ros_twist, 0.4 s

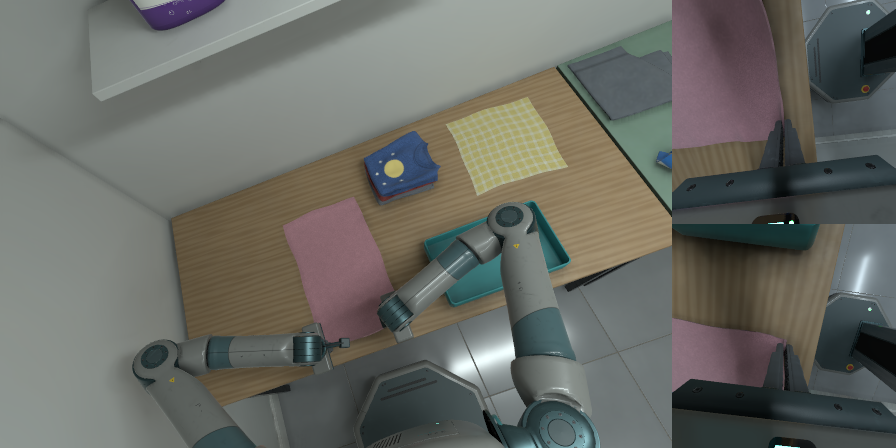R 391 -60 22, 7 0 -100, -100 -1 -7, 5. L 381 169 23, 7 0 -100, -100 0 -7, 4. Base. Camera 231 -63 1207, 41 7 -91, -29 -94 -20

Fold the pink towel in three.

right_twist: {linear: {x: 0.068, y: 0.001, z: 0.123}, angular: {x: 0.00, y: 0.20, z: 0.00}}
right_gripper: {position: 0.001}
left_twist: {linear: {x: 0.068, y: 0.001, z: 0.123}, angular: {x: 0.00, y: 0.20, z: 0.00}}
left_gripper: {position: 0.006}
cmd_vel: {linear: {x: 0.000, y: 0.000}, angular: {z: 0.000}}
